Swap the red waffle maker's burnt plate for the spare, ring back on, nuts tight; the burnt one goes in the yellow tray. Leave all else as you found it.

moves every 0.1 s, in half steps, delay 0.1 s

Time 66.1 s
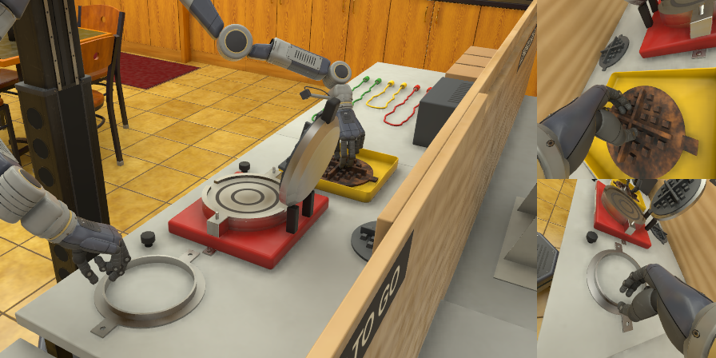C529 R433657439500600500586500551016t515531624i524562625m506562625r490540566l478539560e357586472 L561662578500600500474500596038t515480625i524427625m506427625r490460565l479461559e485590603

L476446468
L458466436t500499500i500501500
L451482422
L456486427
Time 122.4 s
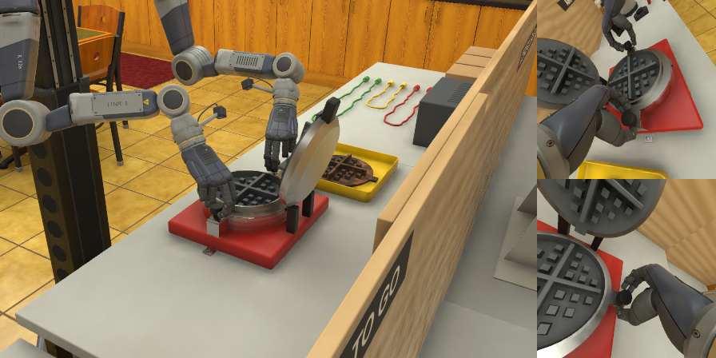C529 R481649488499600500584500445035t515521624i524572625m506572625r490541561l478540555e381606495 L513649544499600500495500600036t515478624i524427625m506428625r490459563l478460556e451609609

R498500498500404498500r500500502l500500502 L496498499500404498500r500500502
R497502495500410500500r500500502 L496498497500408498500l500500502
R497502495502414502500r500500502l501500502 L496500497500414500500r500500501
R497500495502416502500r500500502 L498500498500416500500
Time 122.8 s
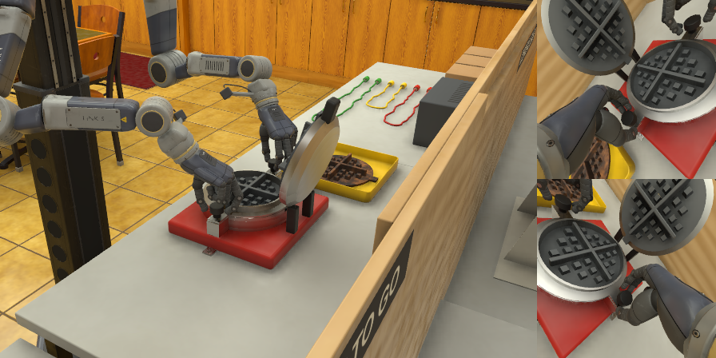C529 R481650488500600499599500512036t515521624i524572625m506572625r490541563l478540557e379595475 L513649544500600500432500573035t515478624i524428625m506428625r490460565l478460558e437611612

R498498498502416500500r500500502l500500502 L498500500500416500500l501500501
R500498498502416500500r500500502l500500502 L498498502500416500500
R502496498500412500500 L500498502500412500500e520498472
R502496500500402500500 L502500500500402500500
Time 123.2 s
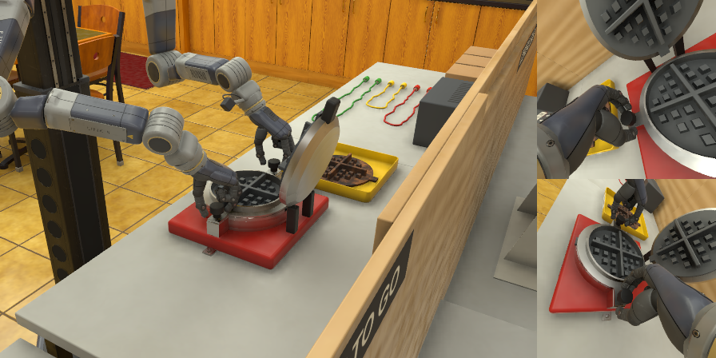C529 R481650487499600499572501570036t515521624i524572625m506572625r490541566l478539559e389584464 L513649543499600500402499517035t515478624i524428625m506428625r490460566l479460559e438611609

R502496500502394500500t500505500i500497500m500496500 L500500500500392500500t500496500i500503500m500505500
R502496500502390500500 L502498502500388498500
R502496502500388498500t500505500i500496500m500495500e629452529 L502498502500390500500t500496500i500504500m500505500
R499498504500390498500t500504500i500502500m500501500 L502498502500390502500t500496500i500503500m500500499
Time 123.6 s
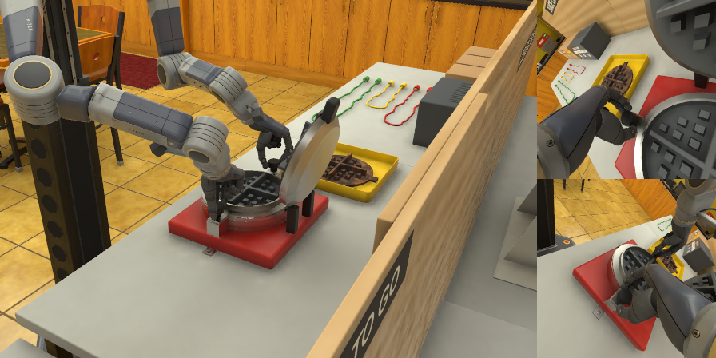C529 R482650487500600500498500600028t515526624i524569625m506569625r490541566l478539559e414576467 L513649543500600499420500440028t515475624i524431625m506431626r490460566l479460559e449607594

R500496502500418500500t501503499i500499500m500498499 L498498502502416502500t500501500i500503500
R498498502500500500500t501515496i499493499m500493498r500500498l501500498 L496498501502500500500t500499500m500502500
R494500501498576500500t502525491i498487497m500487495r500500497e419526457 L495498503500576500500t501488497i499504499m500508498r500500499l500500499
R490498500498606500500t503527490i498485496m499487495r500500497l501500497 L493498505500606500500t502477493i498509497m499513496r500500497l500500497
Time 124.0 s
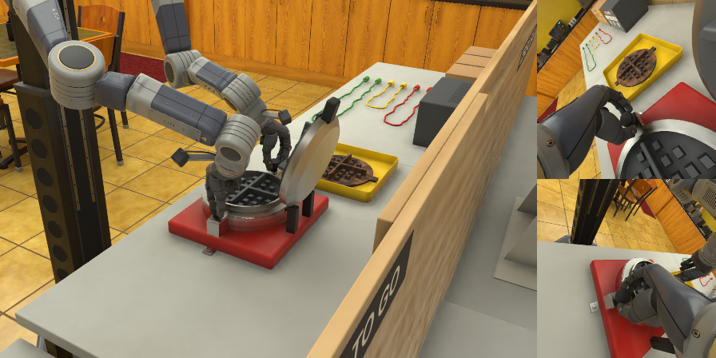C529 R483650487500600500481500598024t514529624i524569625m506567625r490541565l479539558e422573471 L514650543500600500432500427027t515474624i524434625m506432625r490460566l479460559e452603587

R491500502500610500500t505528490i498484496m499486495r500500497 L493498503500610500500t502470489i498513496m499515494
R493500503500610500500r500500497l500500498e386540487 L497498504500608500500t500472489r500500497l501500498
R495500503500606500500t507528489r500500497l500500498 L497498504498604500500i498515496m500516494r500500497l501499498
R495500505500598500500t507527490m500487495r500500497l500500498e414542519 L499498504498596500500l500499498
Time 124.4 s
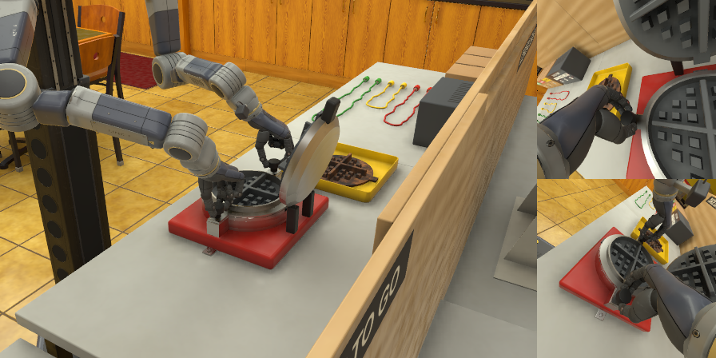C529 R482650487499600499566501575022t512530624i524568625m505566625r490541561l479540555e392583464 L513650543499600500400499509023t518471624i523433625m506432625r490460562l479460555e439611608

R497500505500590498500t507525491i498486496m500488496l500501498e431548535 L500498502498588500500i498515495r500500497l500500498
R497500505500586498500t507522492i498487496m500489496r500501497l500501498 L500498502498586500500t498475491i499514496m500515494l500500498
R497500505500584500500t507521492i498488496m500490496l500501498 L500498502498586500500t498477492i499512497m500514495r500499497l500499498
R498500508500586500500t506520494i498489497m500491497l500501498 L500498502500586500500t499479493i499510497m500513495l500499498
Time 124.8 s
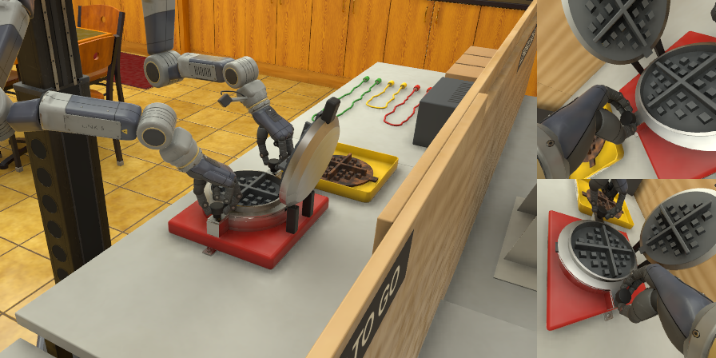C529 R481650487500600500596500527023t514530624i524568625m505566625r490541558l479541553e381591470 L513650543499600500422499562023t516471624i524434625m506432625r491460559l479460553e436611611

R500498508500590498500r499501499 L502498502500588498500t500480494i498508498m500512496r499499498
R501498506500594498500t505522492i498487496m500490496l500501499 L502498502498594500500t500482494i498507498m500511496r499499499l500499499e563490491
R503498507498600500500t505523492r500501499 L502498502498600500500t500483494i499506498m499510496
R503498507498606502500i498488497m500491496r500501499e554522556 L504500503500606500500t500483495m499509497r500499499
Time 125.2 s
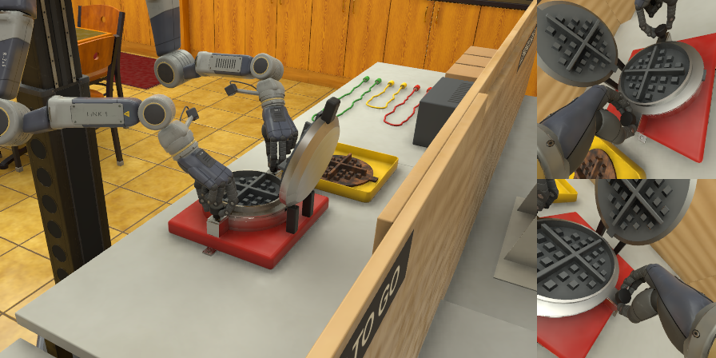C529 R481650487499600500587501451023t514529624i524568625m505565624r490542556l478542551e380606494 L513650543500600500489500599024t515473624i523435625m506433625r490458557l478458551e448609609

R501500504498610500500t506525491i498487497m500490496 L502498500500610500500t500482494m500510496r500499499
R504500503498612498500t506526490i498486496e596486491 L502498500500610500500t500475491i498510497m500513495
R504498503498612498500 L502498500500610500500t501472490i498511497m500514495
R504498501498612500500t506524491i499487496 L502498498500610500500m499514494
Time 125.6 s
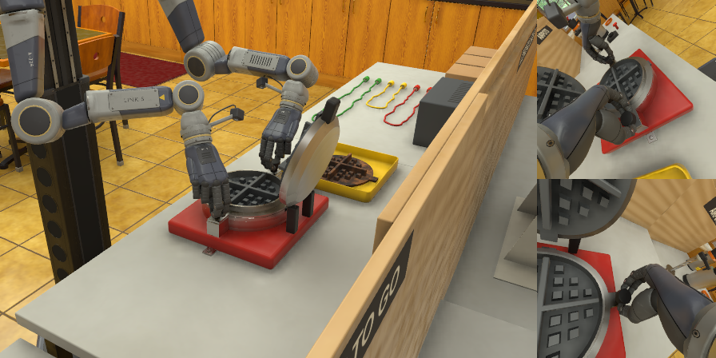C529 R481650488500600501522501403023t514529624i523568625m505565624r490543556l478542551e398604495 L513650544500600500566500575023t516472624i524435625m506433625r490457556l478458551e471600603

R504498499498612500500t503512497i499494499m500495499 L502498498500612500500t500487497i499506499m500507498
R505498497498610500500t501500500i500501500m500501500 L500498498500610500500t500501500i500500499m501500500
R502498498500582500500t501499500i500502500m500502500e576464516 L500498498502582498500t499502500i500499500m500499500
R502498500500538500500t502498500i500504500m500503500 L500498498502538498500t499503500i500498500m500498500
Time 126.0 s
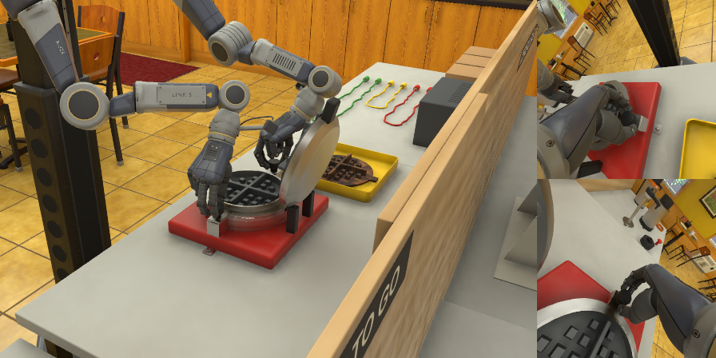C529 R482650488500600500450500414027t513526624i524569625m505567625r490543556l478542551e419597499 L514650543500600499599501510027t517474624i524432625m507431626r490457556l478458551e485585590

Rt501497500i500504500m500503500 L498498502t499504500i500498500m500497500
Rt501497500i500502500m500503500 Li500498500
hold
Rt500498500r500498504l500498504 Lr500501501l500501501
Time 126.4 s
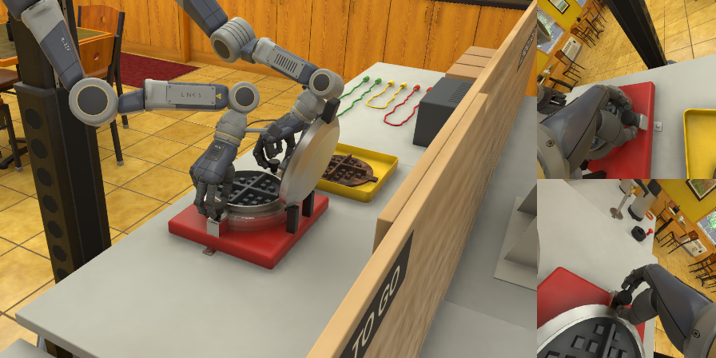C529 R482650488500600500446500416033t514523624i524572625m505571625r490543556l478542551e420596499 L514649543500600500600500506033t516477624i524429625m507428626r490457556l478458551e485584589

R498500500500488500500t501498500m501501500r500499504l500499503 L498500500500490500500t500501500r500503503l500500503
R498500498500448500500r500498507l501498505 L496500499500450500500i500499500r500502506l500501504
R496498499500410498500m501501500l501500503 L494498501500410500500l501502506
R493498503500394498500r500500503l500500503e403534476 L493498503500392500500t500501500r500500503l501502504e439572569
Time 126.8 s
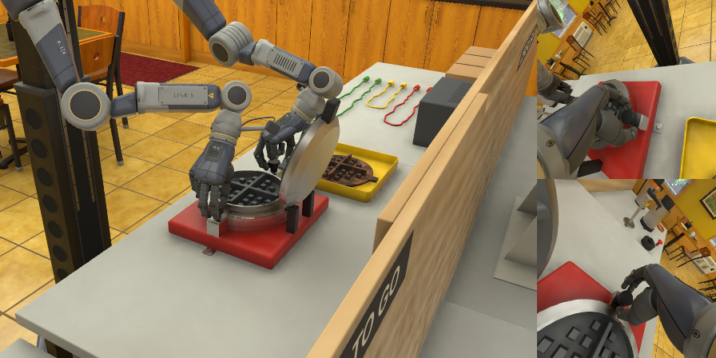C529 R482650487500600500470500404035t515522624i524572625m506572625r490540562l478540555e416598498 L514650543500600500595500532034t515478624i524429625m507428626r490460561l478459555e483588593

R493498503500390500500r500500502l500500502 L495498503500390500500r500500502l501501503
R496500501500390500500r500500502 L496498501500390500500r500500502
R498500500500392500500r500500502l500500501e400522510 L498498500500390500500r500500502
R498498500498394500500l500500501 L498498500500392500500r500500502l500501501
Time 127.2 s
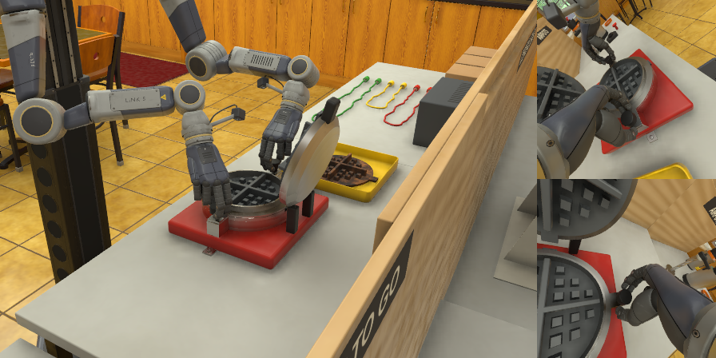C529 R481650488499600501559501419036t515521624i524572625m506572625r490540565l478540558e388607496 L513650543500600500530500595035t515478624i524428625m507428626r490460564l479460559e460606607

R498498498498396498500e435498489 L498498500500396500500r500500502
R498500498500398498500 L496498499500400498500l500500501
R497500495500402500500l501499501 L496498499500404498500
R496502497500408500500 L496498497500410500500
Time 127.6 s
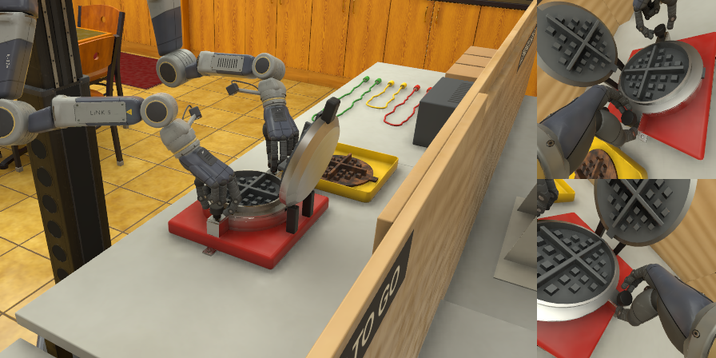C529 R482649488500600499599500484036t515521624i524572625m506572625r490540566l478540559e378603487 L513649544500600500455500589035t515478624i524428625m507428626r490460566l479461560e441611611

R497502495502414500500 L498498498500414500500
R497500493502416502500 L496500499500416500500
R499498496500416502500 L498500500500416500500
R500498498500416500500 L500500500500414500500
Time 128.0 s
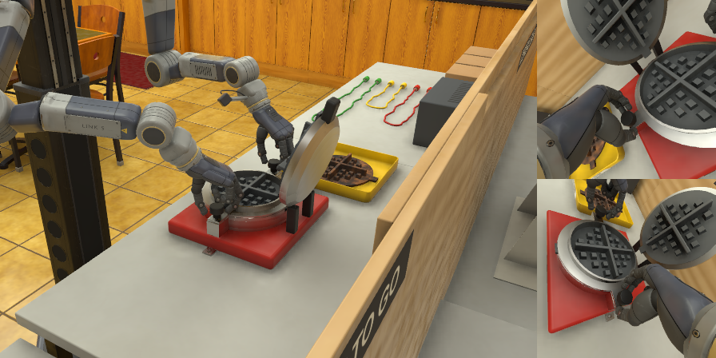C529 R481650488499600499588501547036t515521624i524572625m506572625r490540566l479539560e383590469 L513650543499600500410499544035t515478624i524428625m507428626r490460566l479461560e437611612

R500498498502410500500 L500498500500408498500e524496464
R500498498502398500500 L500500502500398500500
R502496500500392500500t500504500i500496500m500496500 L500500500500392500500t500496500i500505500m500506499
R504496503500390498500 L504498503500390500500
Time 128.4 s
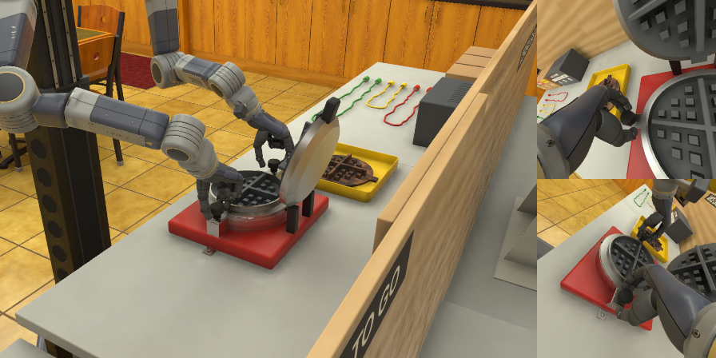C529 R481650487499600499533501594034t515522624i524571625m506571625r490540566l479539560e402581465 L513650543500600500404500471033t515478624i524430625m507430626r490460566l479461560e444609601

R502496502502390498500t500504500i500496500m500501500e628448531 L502498502500390500500t500496500i500505500m500506500
R499496504500390500500t500503500i500501500 L500498502500388500500t500496500i500504500m500499500
R498496502500440500500t500503500 L496496501500438500500t500496499i499502499m500502499
R496498501500528500500t500503500 L496498501500528500500t501485496i498507498m499509496r500499498l500500498
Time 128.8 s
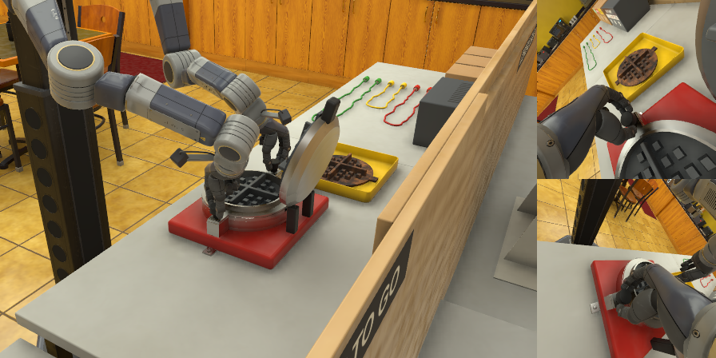C529 R482650487500600500465500594030t515526624i524571625m506572625r490540566l479539560e424573473 L514650543501600500445500417026t515474624i524434625m507431626r490460566l479461560e453603585

R492500500498590500500t500508498i499494499m500495499r500500499l500500499e403536455 L495498505500590502500t502476492i498512496m499516494r500500497l501500497
R492498500498610500500t502519494i499488497m499489497r500500497l500500497e382542459 L493498503500610500500t501479493i499510497m499512495r500500497
R493498503500610500500t504528489i498484495m499486495l501500497e382544478 L493498503500610498500t500477492i499511496m500513495r500500497l501499497
R497498504500608500500i498485496r500500497 L495498503500608500500t500475491i498513496m500514494r500500497
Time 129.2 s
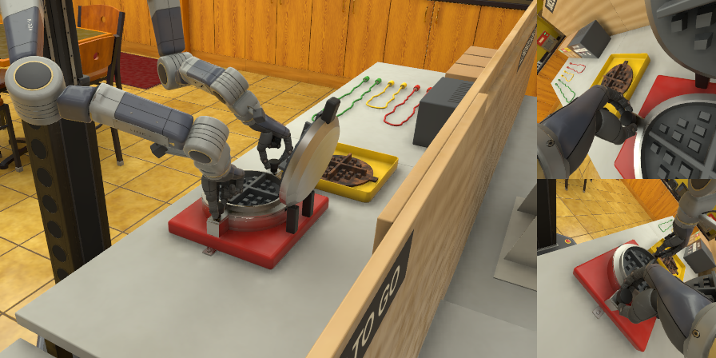C529 R481650487500600499528501596024t513530623i524569625m506569624r490540564l479539558e407579466 L513650543500600500406500466023t518472624i524434625m506433625r490460563l479461557e447608598

R497498504500604498500t506527490i498484496m500487496r500500497l501501498 L497498504500604500500t499474491i498515496m500515494r500500497l500500498
R499496504500596498500m500488496l501500498e421530514 L497498504498596498500r500500497l500500498
R499498504500588498500r500500497l500500498 L497498504498588498500t499475491i498514496l500500498
R499498504500584498500l500500498 L499498504500586500500t499478492i497512496m499514495r500499497l500499498
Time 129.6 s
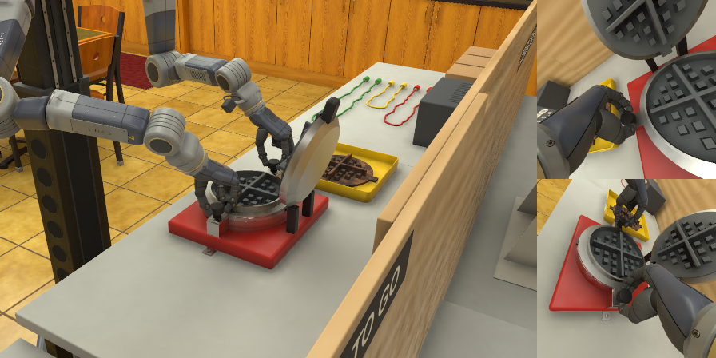C529 R481650487499600500586501552023t514530623i524568625m506568624r490540561l479539555e386587466 L513650543500600500408500539023t517471624i525435625m506432625r490460559l479460554e437611610

R499498506500584500500r500501497l500500498 L501498504500586500500t499480493i498511496m499513495l500499498
R501498506500586500500 L502498502498586500500t499483495i498510497m500512496
R501496504498592500500r500501498l500501498 L501498504498590500500m500511496r499499499l500499499
R502496502498596500500 L501498504498596500500t499482494i498509497l500499499e568490488
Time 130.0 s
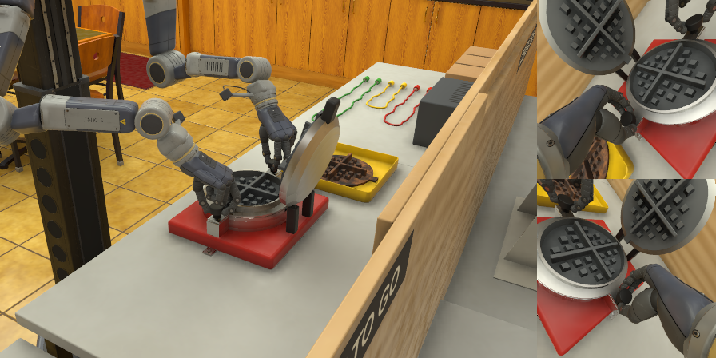C529 R481650487500600501599500490023t514530624i524568625m506568624r490541558l479539553e378597478 L513650543500600501450499587023t516472624i524435625m506433625r490459557l478459552e438611610

R504496503498602500500 L504498503498602500500t499484495i499507498m500510496r500499499
R502498502498608500500t505526490m500490496r499501499l500501499e561516541 L504498503500606500500t499481494i499508498m500511496r500498499
R502498500498610500500 L504498501500610500500t500476492i498511497m500513495
R502498500498610500500t505524491i498486496m500491497r500501499l500501500 L504498501500610500500t500475491i498512496m500514494
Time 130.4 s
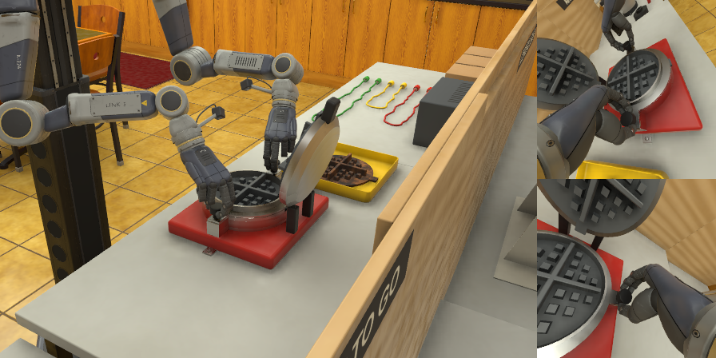C529 R481650488500600500555500416023t514529624i524568625m506567624r490542556l478541551e389606495 L513650544500600501536500593023t516473624i524435625m506433625r490457556l478458551e461605605

R502498498500612500500i498487496r500501499e611472495 L504498501498610500500
R502496498500612500500t504520493i498490497m500493497 L502498498500610500500t499480494i499509497m500511496
R502496498500610502500t502508498i499496499m500498499 L502498498500610500500t500492498i499503499m500504499
R500496498500600502500t501500500i500501500m500501500r500499500 L502498498500600500500t500501500i500499500m499500500
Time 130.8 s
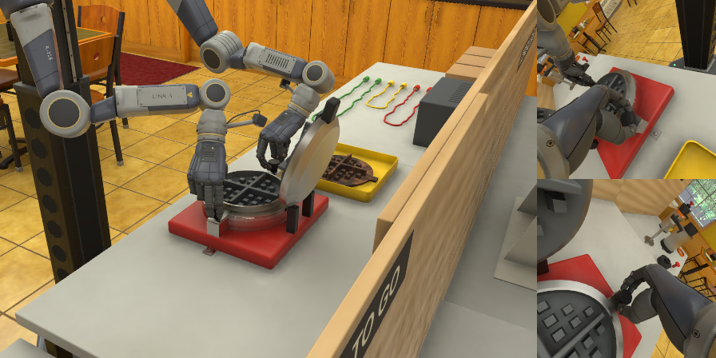C529 R482650488501600500475500403024t513528624i523567625m506567624r490543556l478542551e412600497 L513650544499600500593501536024t516472624i524435625m507433625r490457556l478458551e481591595

R500496500500528500500t501499500i500503500m500502500 L500498498500526498500t500502500i500498500m500499500
R498496500500442500500t502498500i500504500m500503500e455516480 L496498497500440498500t499504500i500498500m500498500
R493498503500400502500t501497500i500505500m500504500 L496498501500398498500t499505500i499498500m500497499
R491500504500390502500i500502500m500502500 L495498503500390498500i499498500
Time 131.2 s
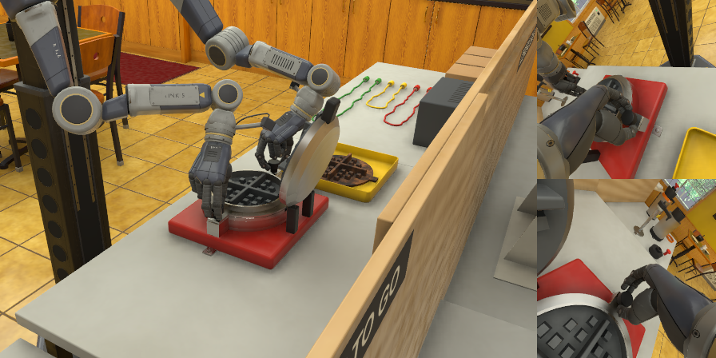C529 R482650487500600500496500400033t514524624i524572625m506571624r490542556l478542551e406602496 L514650543500600500583500556031t516476624i524431625m506430625r490457556l478458551e476595599

R495500503500388500500m500499500e393528494 L496500501500390498500t500502500
R498500502500390500500t500498500m500499500r500500503l500499501 L496500499500390500500i500498500r500501502l500501501
R498500500500392500500m500500501r500499504l501497503e413512506 L498500498500392500500r500502504l500502504
R498500500500394500500t501499500m500501500r500499507l500499504 L498498500500396500500t499501501r500503505l501503504
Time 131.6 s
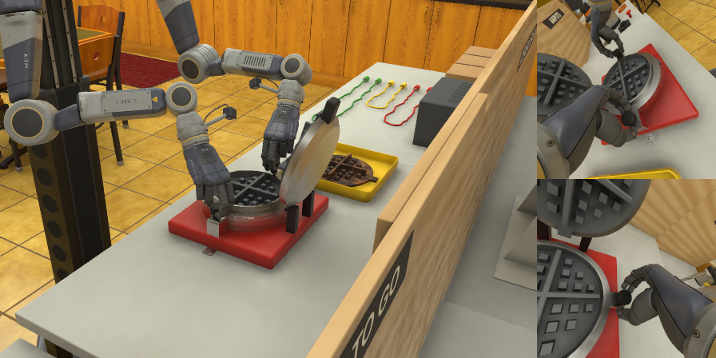C529 R482650488500600500572500430035t514522624i524572625m506571625r490541559l478540552e384607496 L514650544500600500514500599035t516478624i524428625m506428625r490458558l478459552e455607607

R498498500500398500500t501499500m500501500l500499503e454484456 L496498499500400500500r500501506l501501505
R498500498500402498500m500501500r500500504l500500502 L496498499500402500500t499500500
R496502497502408500500l501500502 L496498497500406500500r500499503l500500503
R495502497502412502500r500500502 L498500498500412498500r500500502
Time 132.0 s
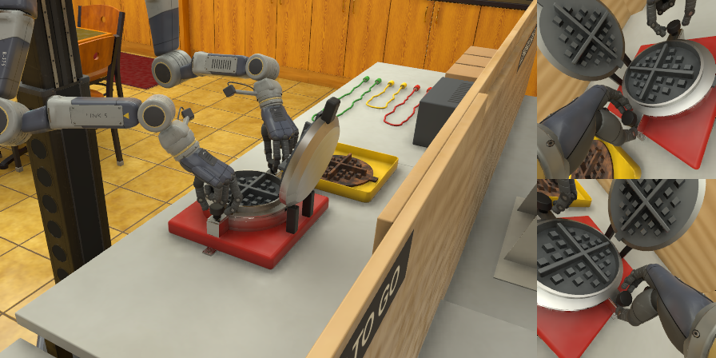C529 R482650488500600499599500489036t515521624i524572625m506572625r490541564l478539556e378603487 L513649544499600500450499587036t515479624i524428625m506428625r490459563l479460557e442611610

R497500495502414500500l500500502 L498500500500416498500l500500502
R499500496502416500500l500500502 L496500499500416500500r500501501
R500498498502418500500 L498500500500416500500r500501501
R502496498502414500500l500500501 L500498500500412500500
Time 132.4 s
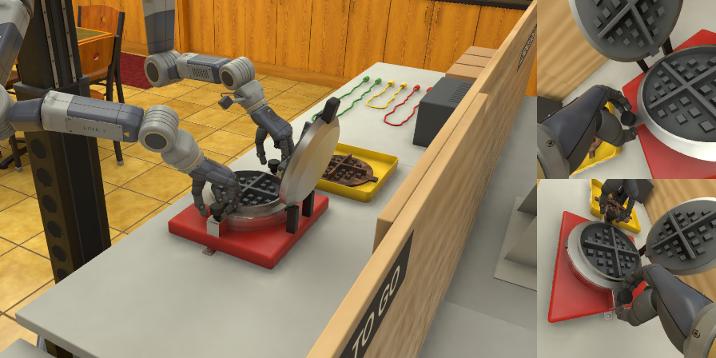C529 R481650487500600499586501551036t515521624i524572625m506572625r490541566l478539558e382590468 L513650543499600500408499540035t515478624i524428625m506428625r490460565l478461559e436611611

R502496500500404500500 L502498502500404500500
R502496500500396500500l501500501e608456494 L502498502500396498500e546488436
R502496500500392500500 L502500502500392500500
R502496502500390498500t500504500i500496500m500496500 L500500500500390500500t500496500i500505500m500504500
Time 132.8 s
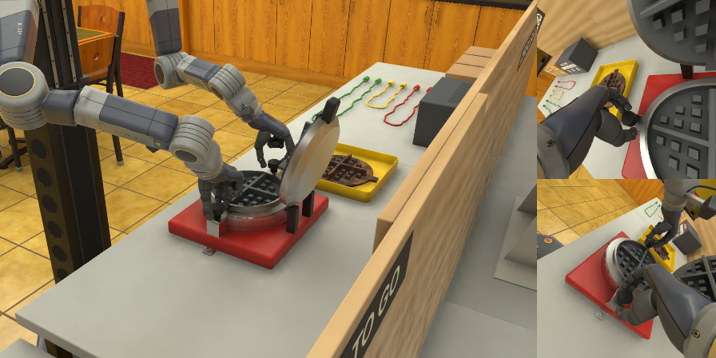C529 R481650487500600499519501598036t515521624i524572625m506572625r490541566l479539559e407579465 L513650543500600500409500458035t515478624i524428625m506428625r490460566l478461560e446609599

R499498504500390500500 L502498502500388500500
R499496504500404500500t500504500i500496500m500496500 L498496502500402500500t500496500i500505500m500504500
R500496502500446500500t500503500i500501500m500501500 L496498501500446502500t500496500i500504500m500504500
Rt500503500 L495498503500484502500i500501500m500499500
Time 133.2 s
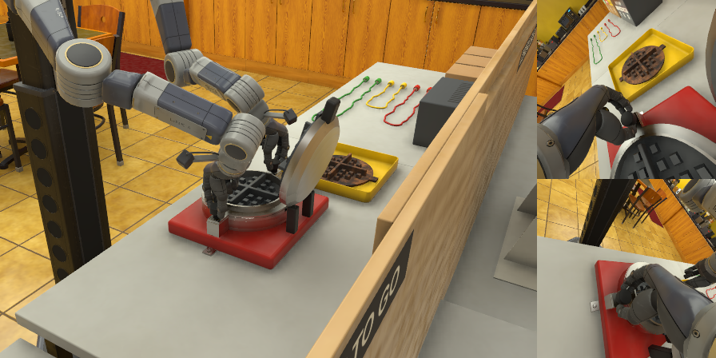C529 R482650487500600500455500589028t515526624i524570625m506569625r490541566l479539559e427572475 L514650543500600500454500411027t515474624i524433626m506431625r490460566l478461560e455601583

Rt500503500 Lt500494499i499504499m500503499
R494498501500500500500t500505499i500496499m500496499 Lt501483495i499510497m500508497r500499498l501500498
Rt502516495i499490498m500490497r500500498l500500498 Lt502473490i498516495m500514495r500500497
Rt503527490i498486496m500486495r500500497 Lt502472489i497517494r500500497l501500497
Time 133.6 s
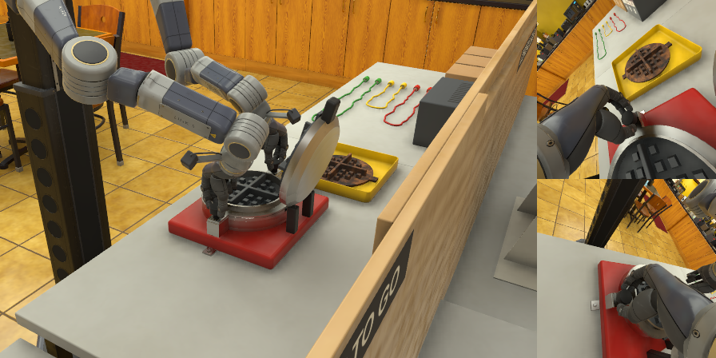C529 R482650487500600500454500589026t515528624i524569625m506569625r490541566l479539559e427572475 L513649543500600500455500411024t516472624i524433626m506432625r490460565l479461558e455601583

Rt503528489i498486496m500486495r500500497l500500497 Li497518495m499514495r500500497
Ri498486496m499486495r500500497 Lt501479493i498514496m499511496r500500497l501500498
Rr500500497l501501498e506492501 Lt501478492i498515495r500500497l500500498
R497498505r500500497l501501498 Li497514495r500500497l500500498
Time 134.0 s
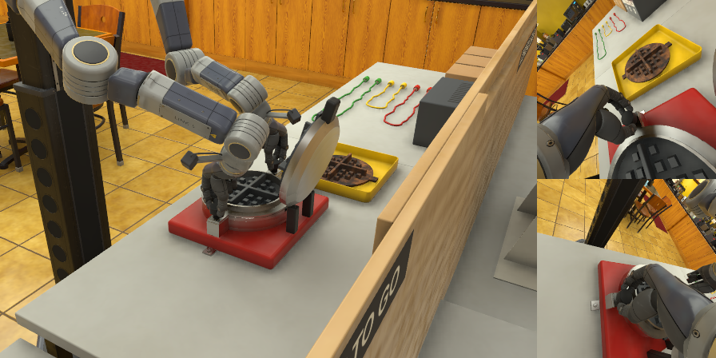C529 R482650487500600500455500589023t515529624i524567625m506567625r490540562l479540556e427572475 L513649543500600500455500411023t516471624i525434626m506433625r490460561l479460556e455601582

Rr500500497l500501498 Lt501479493i497514496l500500498
Lt501480494i498513496m500510497r500499498l500499498
Rt504528489r500501497l500500498 Lt500481494m500509497r500499498l500499498
Lt500482494i498512496
R497498504500534500500l500501498 L498500502500532500500t500483495i498512497m500508497r499499499l500499499
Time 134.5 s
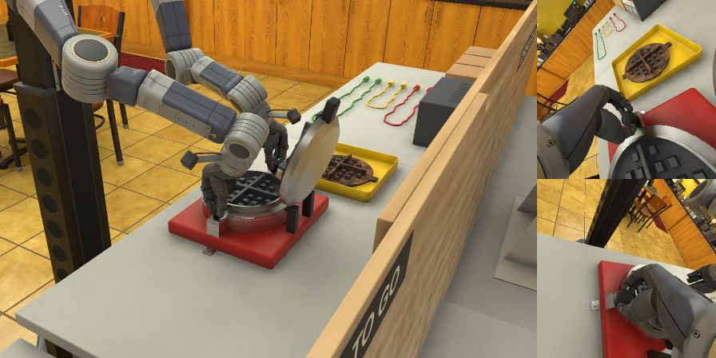C529 R482650487500600500455500589023t515529624i523567625m505567625r490541558l479541553e428571474 L513649543500600500455500411023t516472624i525434626m506433625r490459558l479460552e455601583

R497498504498578500500 L498500502500578500500t500482495m500509497l500499499
R495498503498604500500t502528489r499501499l500501499e390540451 L496500501500604500500t501479494m500510497r500499499
R495500503500610500500 L496500501500612500500t502480494m500509497r500498499
R497500504500608500500e383542482 L497500504500610500500t501482494
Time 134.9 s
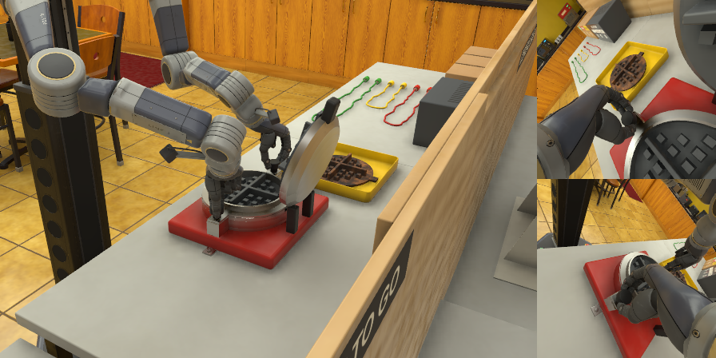C529 R481650487500600499512501599023t514529624i523567625m505567625r490542556l478542551e406579465 L513649543500600500413500451023t515472624i525434626m506433625r490458556l478458551e446609599

R497500504500606500500 L497500504498608500500t501483495i497511497m500509497
R497498504500600498500t503527490i499487497r500501500e409532506 L497500504498602500500t501484495m500508497
R499498504500592500500 L498500502500592500500t501485496i498510497
R499500504500586500500 L498500502500586498500
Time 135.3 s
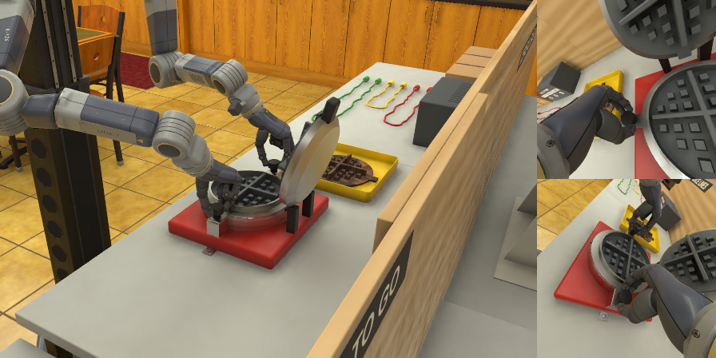C529 R481650487500600499578501562023t514529624i524567625m505567625r490542556l478542551e385586466 L513649543499600500403499526024t515472624i524434626m506433625r490457556l478458551e437611610

R499500504500584500500t503524491i498489496m500488495 L499500504498586500500
R499498504500584500500t503523492i498490497m500489496 L499500504498586500500t502484495i498510497
R499498504500588500500t504521493i498491497m500490496 L500500502498588500500
R500498502500592500500t504522492m500489496 L500500502500592500500t502482495e553494491
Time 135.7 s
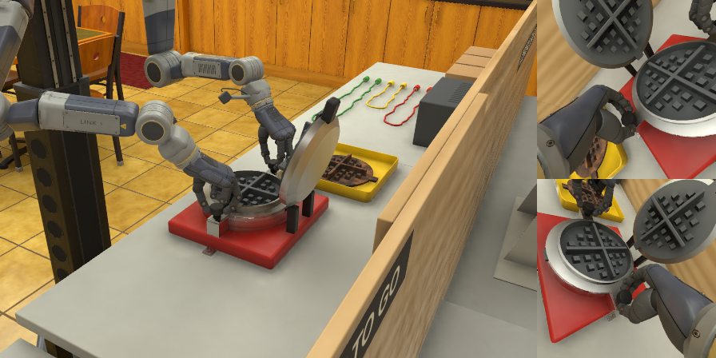C529 R481650488500600500600500503023t514529624i524567625m506567625r490543556l478542551e377598478 L513650543500600500439500579024t515472624i524435626m506433625r490457556l478458551e439611610

R500498502500596500500 L500500502500596500500t502479493i498512496m500509497
R500498502500604502500t504523492i499490497 L500500502500602500500t502477492m500509497
R500498502500610502500t504525491i498489497m500488495e568514537 L502500502500608500500i498513496
R498498502498610502500t504526491 L502500502498610500500t502477492m500510497
